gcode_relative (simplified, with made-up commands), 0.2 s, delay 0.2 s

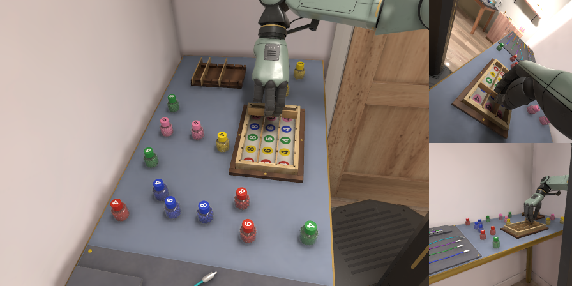R 242 356 54, -5 8 -100, -93 36 8, 0, tips 20 48 149, 30 66 149, 9 65 150, -14 52 67. Base. Camera -350 592 574, 70 -9 -71, -21 -97 -8

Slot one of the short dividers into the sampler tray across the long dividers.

G91 G1 X0.3 Y0.1 Z-0.6 A-0.9 B-0.1 C0.0 S0.0
